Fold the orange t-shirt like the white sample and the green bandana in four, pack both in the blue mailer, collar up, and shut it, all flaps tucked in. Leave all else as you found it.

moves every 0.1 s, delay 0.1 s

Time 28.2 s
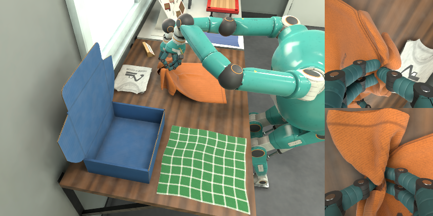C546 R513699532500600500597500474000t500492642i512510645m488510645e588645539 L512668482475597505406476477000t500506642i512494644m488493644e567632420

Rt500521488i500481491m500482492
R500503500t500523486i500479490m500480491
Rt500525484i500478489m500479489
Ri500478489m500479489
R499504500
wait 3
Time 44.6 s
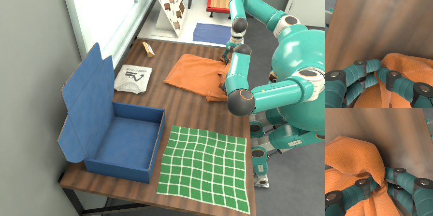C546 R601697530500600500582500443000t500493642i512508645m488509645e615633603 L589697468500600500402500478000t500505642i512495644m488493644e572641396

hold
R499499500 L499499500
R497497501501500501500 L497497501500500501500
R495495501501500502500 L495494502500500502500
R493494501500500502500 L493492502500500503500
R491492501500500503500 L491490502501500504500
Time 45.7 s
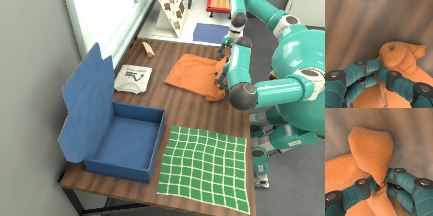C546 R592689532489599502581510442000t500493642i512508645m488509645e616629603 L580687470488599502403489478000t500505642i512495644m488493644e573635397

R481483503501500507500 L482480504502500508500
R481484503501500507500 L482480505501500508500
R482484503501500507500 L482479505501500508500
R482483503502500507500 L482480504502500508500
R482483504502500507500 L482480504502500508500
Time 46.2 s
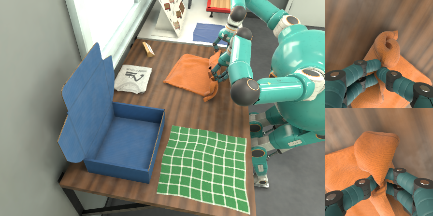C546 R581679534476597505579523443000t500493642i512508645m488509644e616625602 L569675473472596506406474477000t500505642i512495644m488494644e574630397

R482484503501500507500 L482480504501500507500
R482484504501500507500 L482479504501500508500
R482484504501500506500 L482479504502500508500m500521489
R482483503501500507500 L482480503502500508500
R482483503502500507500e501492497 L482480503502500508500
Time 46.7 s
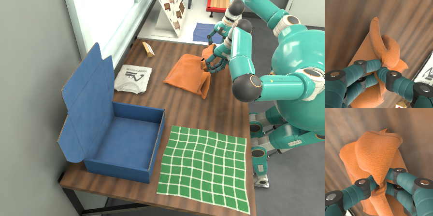C546 R572671535465594507576532444000t500493642i512508645m488508644e617623601 L560665475460591508410463477000t500505642i512495644m488494644e574627398

R482483504502500507500e501492497 L482479504501500508500
R482484503501500507500e501494498 L482479504501500508500
R482484504501500507500 L482480504502500508500
R482484504501500507500 L482480503502500508500
R481484503501500507500 L482479503502500508500
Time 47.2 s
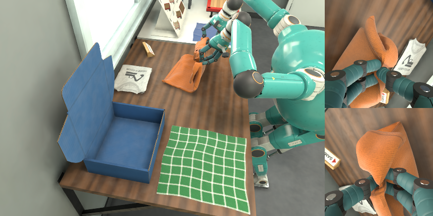C546 R561662538454588509571543445000t500493642i512508645m488508644e617620600 L550654477448585510416451475000t500505642i512495644m488494644e575624399

R482484503502500507500 L482480504501500508500
R482484504502500507500 L482480504501500508500
R482483504501500507500 L482480504502500508500
R482483503501500507500 L482479504502500507500
R481483503501500506500 L482479504501500506500
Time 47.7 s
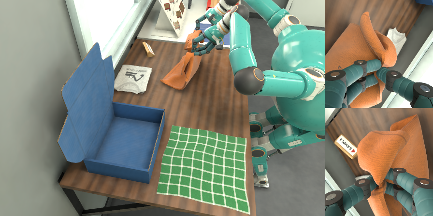C546 R551652540443581511565553446000t500493643i512508645m488508644e617618599 L539643479436576512424441474000t500505642i512495644m488494644e575621401

R481484503501500506500 L482479504501500506500e501493504
R482483504501500507500 L482479504502500507500e502492504
R482483504502500507500 L482479504502500507500
R482483503502500507500 L482480504501500506500
R482483503501500507500 L481479504501500506500
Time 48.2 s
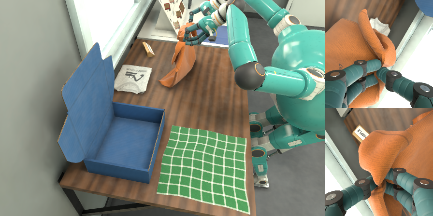C546 R541643541434574513559562447000t500493643i512508645m488508644e615617597 L529631481428568514431433472000t500505642i512495644m488494644e575618404

R482483504501500507500 L482479504501500506500
R481483504501500506500 L482480504501500506500
R480484504501500506500e498495495 L481480504502500507500
R480484504501500507500 L480481504502500507500
R480484504501500507500 L480482504501500506500
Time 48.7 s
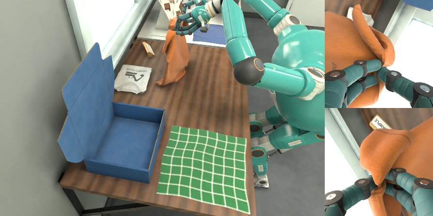C546 R530634544426566515551569448000t500493643i512508645m488508644e614616595 L519620483421560516439427471000t500505642i512495644m488494644e575616407

R480486503501500506500 L480484504501500506500
R479486504501500506500 L479485505501500506500
R478486504501500505500 L478486504501500505500
R477487504501500504500 L477486504501500504500
R477488504501500504500 L477487505501500503500
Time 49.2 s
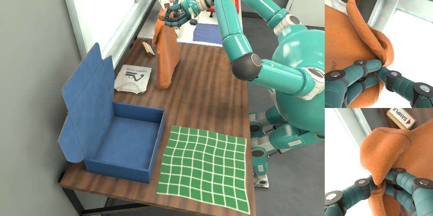C546 R519626546420558516544574450000t500493643i512508645m488508644e611615591 L507611485416552516446422470000t500505642i512495644m488494644e574615412

R478489505501500503500 L478488505501500503500
R480491504 L481490505501500503500
R483492503500500502500 L483492503500500503500
R487494502500500503500 L487494502500500502500
R490495502 L490496502
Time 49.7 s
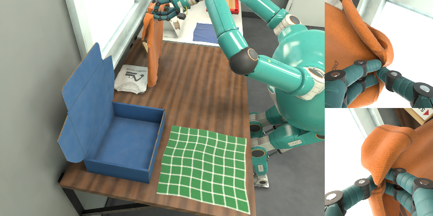C546 R508621548418554516541577450000t500492643i512508645m488508644e607615586 L496606487414548517449420469000t500505642i512495644m488494644e573614418

R492497502 L493497502501500501500
R495497501500500501500 L495498502
R498499500 L497499500500500501500
hold
hold
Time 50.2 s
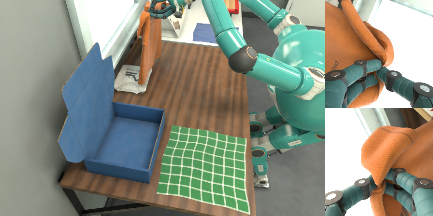C546 R505619548417553516540577451000t500492643i512508645m488508644e606615584 L493605488413547517450419469000t500505642i512495644m488494644e573614421

L500500500
hold
hold
hold
hold
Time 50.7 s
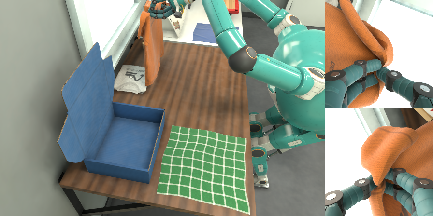C546 R505619548417553516540577451000t500492643i512508645m488508644e606615584 L493605488413547517450419469000t500505642i512495644m488494644e573614421

hold
hold
hold
hold
hold
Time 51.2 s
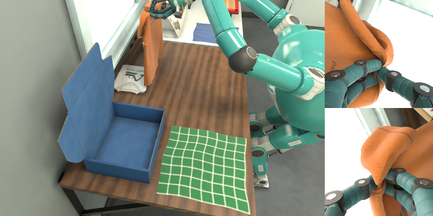C546 R505619549417553516540577451000t500492643i512508645m488508644e606615584 L493605488413547517450419469000t500505642i512495644m488494644e573614421

hold
hold
hold
hold
hold
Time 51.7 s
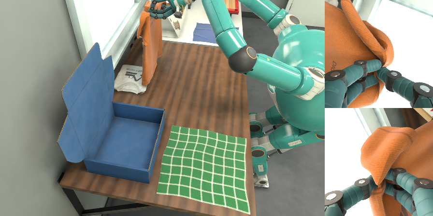C546 R505619549417553516540577451000t500492643i512508645m488508644e606615584 L493605488413547517450419469000t500505642i512495644m488494644e573614421

hold
hold
hold
L501501500
R502502500 L502502499
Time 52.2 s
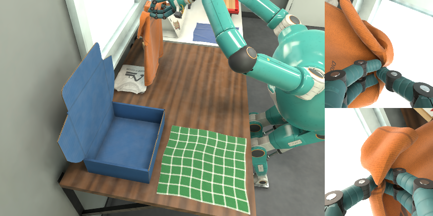C546 R505619549417553516540577451000t500492643i512508645m488508644e606615584 L493605488413547517450419469000t500505642i512495644m488494644e572614421

R503503499 L503503499500500499500
R504504499500500499500 L504503499
R505505499 L505504499
R507506499 L506506499
R508507499e504498505 L508507499500500499500
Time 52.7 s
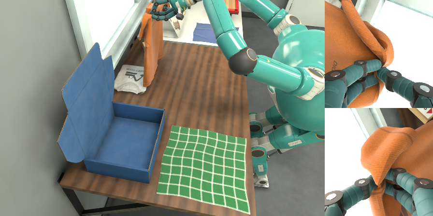C546 R507622548417554516540577451000t500492643i512508645m488508644e607616585 L495607488414547517450419469000t500505642i512495644m488494644e572615419

R509508499500500499500 L509508498e502499492
R511509498500500498500 L511510497500500499500
R512511498499500498500 L512511497499500498500
R513511497499500498500 L513512497499500497500
R514512497500500498500 L514512498
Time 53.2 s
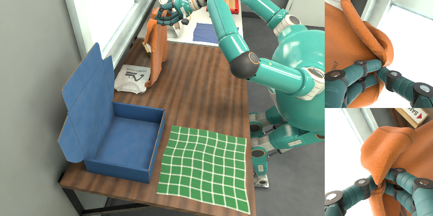C546 R514627547419556516542576450000t500492643i512508645m488508644e609616590 L502612486415550517447421469000t500505642i512495644m488494644e573616414

R515512497500500497500 L514513497500500498500
R515513498499500497500 L514513496500500497500
R514513498499500497500 L514513497499500497500
R513513498499500497500 L514513498499500497500
R513513497500500496500 L514513497499500496500
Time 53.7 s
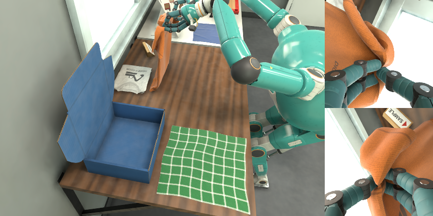C546 R521633546421559515545573449000t500492643i512508645m488508644e611618593 L509619485417553516445422470000t500505642i512495644m488494644e573617410

R513514497500500495500 L514513496500500496500
R513514497499500495500 L513513497500500496500
R513513498499500496500 L513513497499500496500
R513513498499500496500 L513513498499500496500
R513513498499500495500 L513514498499500496500
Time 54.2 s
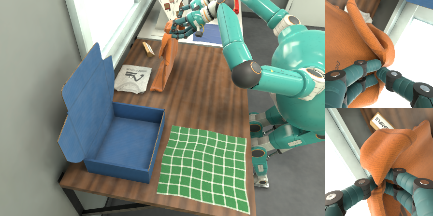C546 R528641544426565515551569449000t500492643i512508645m488508644e612619595 L516626483421559516439426471000t500505642i512495644m488494644e574619407

R512513497499500495500 L513514497499500496500
R512514497499500496500 L514514497499500496500
R512514498499500496500e503498502 L514514497499500496500
R513513498499500495500e503498502 L513514497499500496500
R513513498499500495500 L513514497499500496500
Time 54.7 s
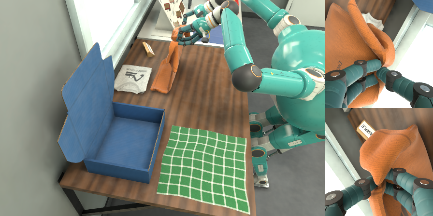C546 R535648543431571513556564448000t500493643i512508645m488508644e614620597 L524634482425564515434430472000t500505642i512495644m488494644e574621404

R512514497499500495500 L513514497499500496500
R512513498499500495500 L513513497500500496500
R512513498499500495500 L513513497499500496500e502499496
R512513498499500495500 L513514497499500495500
R512513498499500495500 L513514498499500494500
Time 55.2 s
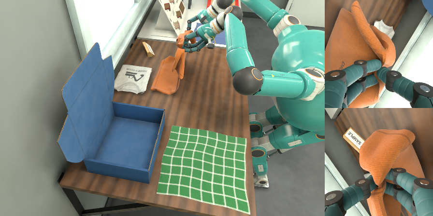C546 R542656541439578512562557446000t500493643i512508645m488508644e614621598 L532642480431571514429435473000t500505642i512495644m488494644e574622401

R512513498499500494500 L513514498499500494500
R512513498499500493500 L513513498499500495500
R512513497499500494500 L513514497499500495500
R512514497499501494500 L513514497499500494500
R512514498499501494500 L512514497499500494500
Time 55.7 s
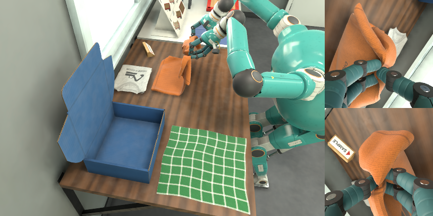C546 R548663540446584510567550445000t500493643i512508645m488508644e614623599 L538649479437577513423441474000t500505642i512495644m488494644e574623401

R512513498499500494500 L512514497499500494500
R511512498499500494500 L513514497499500494500
R511512498499500494500 L513514497498500495500
R511513498498500493500 L513514497498500495500
R511513498498500494500 L512514498499500494500
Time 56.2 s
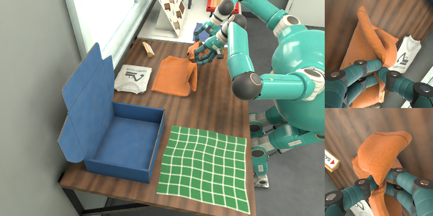C546 R555671539458590509573539444000t500493643i512508645m488508644e614625599 L546658477446584510417450475000t500505642i512495644m488494644e574626400

R510512498499500494500 L512514498499500494500
R510512498499500494500 L512514497499500494500
R510512498499500494500 L513514497499500494500
R509511498499500494500 L513514497499500494500
R509511498499500494500e500501501 L512514498498500494500
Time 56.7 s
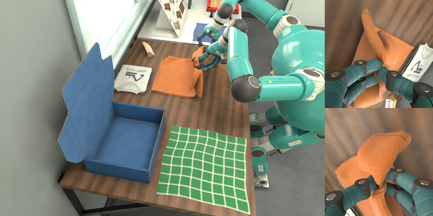C546 R561678537468594507577530443000t500493643i512508645m488508644e613628600 L553665476456589509412459476000t500505642i512495644m488494644e573628399

R509512499499500494500e500502501 L511515498498500493500
R509511499499500494500e499503500 L512515498499500493500
R508511498499500494500e499504500 L512515497499500493500e500502498
R507511498499500495500 L512514497499500493500
R508511498499500495500 L512514497499500493500
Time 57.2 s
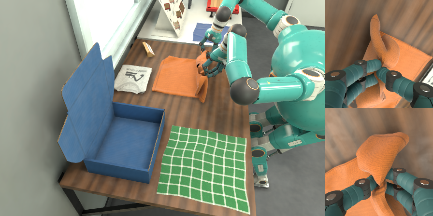C546 R565683537477597505579522443000t500493643i512508645m488508644e613629600 L559673475466594507408468477000t500505642i512495644m488494644e573630398

R508510499498500494500 L512515498498500493500
R507510499498500494500 L511515498498500493500
R507509499499500495500 L512515498499500493500
R507509498499500495500 L512515497499500493500
R507509498499500495500 L512514497499500494500
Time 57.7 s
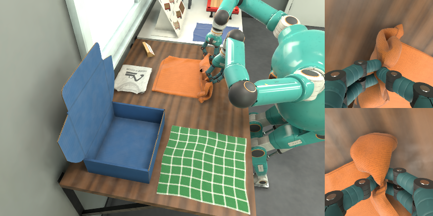C546 R570689536486599503581513442000t500493643i512508645m488508644e612632600 L566681474478597505405480478000t500505642i512495644m488494644e572633398

R506509499499500496500 L511515498499500494500
R506508500500500497500 L511515498498500494500
R506507499500500497500 L512515497498500494500
R506507499499500496500 L512514498499500494500
R505506499499500496500 L510513498499500494500
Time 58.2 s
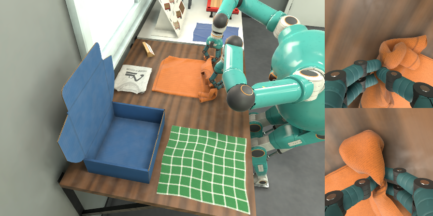C546 R574693535494600501582505442000t500493643i512508645m488508644e611634600 L573690472490599502403491478000t500505642i512495644m488494644e572638398

R504505500 L509512498499500495500
R504505499500500498500 L508510498499500496500
R503504499499500498500 L507509498499500497500
R502503499499500498500 L506508499500500497500
R502502500 L504506499500500497500
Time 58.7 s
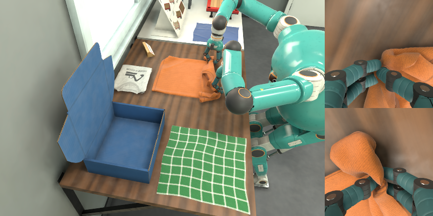C546 R575696535498600500582502442000t500493642i512508645m488508645e611636600 L577695471497600500402497478000t500505642i512495644m488494644e571641398

R502502500500500499500 L503504499
R501501500500500499500 L503503500500500499500
R501501500 L502503500500500499500
hold
hold
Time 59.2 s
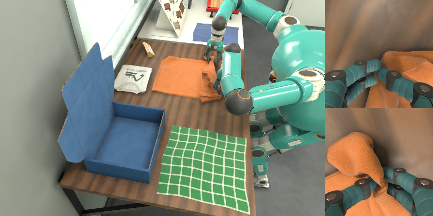C546 R576697534500600500582500443000t500493642i512508645m488508645e611636600 L579697471500600500402500478000t500505642i512495644m488494644e571643398

hold
R501500500500500499500t500524486i500480490m500481491 L501501499499500499500i500519490
R502501500500500498500t500521488i500482491m500483492 L503502499499500498500t500483490i500513494m500515493
R503501499500500497500t500515492i500487494m500488494 L503502500500500498500t500497499i500501500m500503499
R503500499499500497500t500501499i500499499m500499499 L503500500500500498500t500509503i500491502m500493502
R503500499499500498500t500491502i500507501m500507501 L503500499499500497500t500513503i500488502m500490502
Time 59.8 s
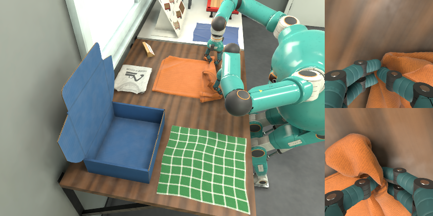C546 R577697534503600500582498443000t500493643i512509645m488509645e611636600 L580697471502600500402502478000t500506643i512494645m488493645e571643398

R503500500500500498500t500489503i500508502m500507502 L503500499t500512503i500489502m500491502
R503500500500500498500t500486503i500511501m500511502 L502500500500500498500t500510501i500491501m500491501
R502500499499500498500t500492502i500507501m500506501 L502500500500500498500t500504500i500496500m500495500
R502500499499500497500t500494500i500506500m500506500 L503500499499500497500t500505500i500495500m500494500
R503500499 L503500499
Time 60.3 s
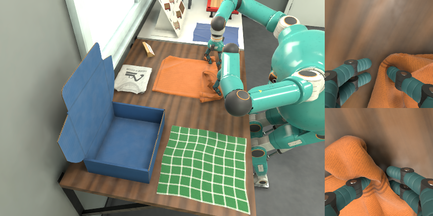C546 R579697534507600499582494443024t500479646i512520647m488519647e611637600 L581697470507600499403506478022t500520645i512481646m488481647e571643398

R503500500500500498500t500496500i500505500m500505500 L502500500500499498500t500505500i500494500m500495500
R503500500500500498500 L503500500500500497500t500504500m500496500e501496498
R503500500499500498500 L503500499e500497500
R503500499499499498500e501499501 L503500499500501498500t500502500
R506501500499498497500t500499500 L505500498499502497500
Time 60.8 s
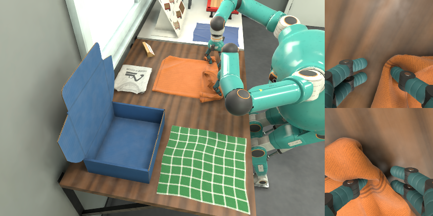C546 R581697534511599497581490443033t500475646i512525647m488524647e610637600 L583698470511599498403510478034t500526646i512475646m488475647e571642398

R507498499499497497500 L505498498500503496500
R511501499498496495500 L508501497499504493500
R512500499498495494500 L509500497499505492500
R514500499498495493500 L510500497500505492500
R514500499498495494500 L509500497500505492500t500499500
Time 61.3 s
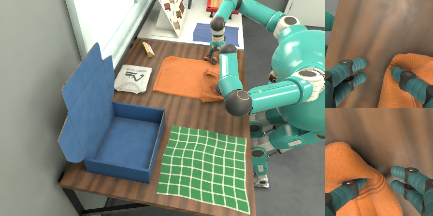C546 R587697533521598496584480450034t500474646i512525647m488525647e611638600 L588697469523597496403522486035t500527646i512475646m488475647e571644397

R514499499498495494500 L509500496499505493500
R514500499498496494500 L510500497499504493500
R515500499498497495500 L511500497500503494500
R517500499498497496500 L511500496500503495500
R518500498498497496500 L511500496500503496500
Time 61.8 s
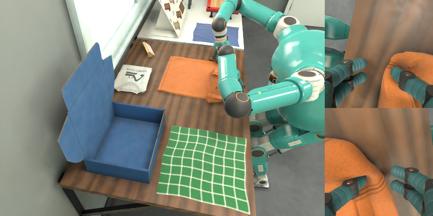C546 R594696533529595494585471457034t500474646i512525647m488525647e612639601 L593697467533594494406532492034t500526645i512475646m488475647e571646397

R518500498498497496500 L511500496500503496500
R517500498498497496500e502498503 L510501496501503496500
R517500498499497496500 L509501497501502496500t500501500
R514499499499498496500t500500499 L508500497500502496500
R510499500498498496500 L506500497500503496500
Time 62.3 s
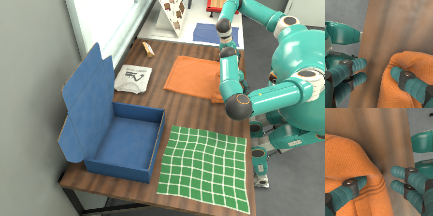C546 R604696531537593493585464463034t500474645i512525647m488525647e613639603 L599696465539592492408539498034t500526645i512475646m488475647e572647396

R506499501498498497500 L503500498500503497500
R503498502 L501499498500501498500
R502496503500499500500 L500497497
R501494503500499501500t500500501 L500494497500500501500
R501491503500500502500 L499490497
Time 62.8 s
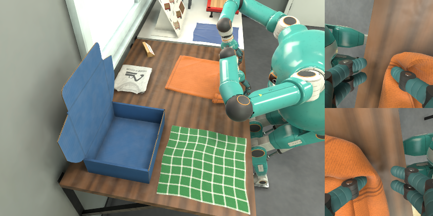C546 R606695532539592492585461465034t500474645i512525647m488525647e614639604 L600695464542590492409542500034t500526645i512475646m488475647e572647395

R501488504 L498488497501500502500
R501486505501500502500 L497486496501500502500
R501485505 L497485496
R501484505500500501500 L496483496500500501500
R500483506500500501500 L495482496500500502500
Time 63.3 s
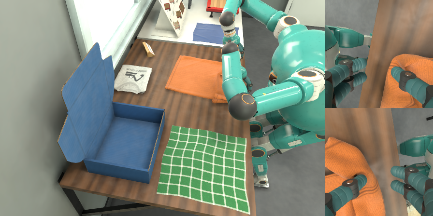C546 R607688535536593493587464465034t500474646i512525647m488525647e617636606 L598688462539592492408539500034t500526645i512475646m488475647e573643393

R501485505500500502500 L495484497
R501488504 L495487498500500501500
R501491503 L496491499
R500494501 L497494499
R500497500e501495499
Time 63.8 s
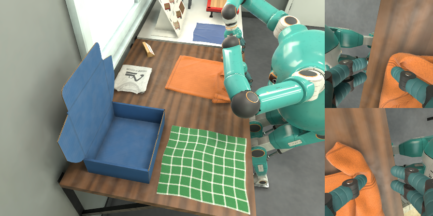C546 R607681537534594493587466465034t500474646i512525647m488525647e620632607 L596681460537593493407537500034t500526645i512475646m488475647e575639392

hold
hold
hold
R496499501501500501500t500499500m500501500 L496499501500501501500
R491498502501500502500t500498500i500502500m500502500 L492498502501501502500t500502500i500498500m500498500
